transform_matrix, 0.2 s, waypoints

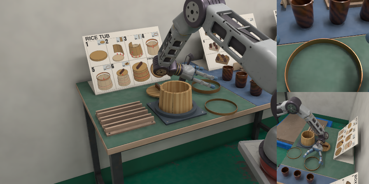R 366 -622 60, -91 -19 -36, -20 98 1, 123, tips 19 -69 146, 18 69 147, -18 88 140, -18 -88 140. Camera 723 543 562, -1 -90 -44, -100 4 -5
matrix: -0.351 -0.202 -0.914 0.366 -0.079 0.979 -0.186 -0.622 0.933 0.007 -0.360 0.060; gripper: 0.123; thumb: 0.019 -0.069 0.146; index: 0.018 0.069 0.147; middle: -0.018 0.088 0.140; ring: -0.018 -0.088 0.140

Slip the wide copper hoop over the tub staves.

matrix: -0.355 -0.202 -0.913 0.367 -0.077 0.979 -0.187 -0.622 0.932 0.004 -0.363 0.048; thumb: 0.019 -0.070 0.147; index: 0.018 0.069 0.146; middle: -0.018 0.087 0.140; ring: -0.018 -0.087 0.140
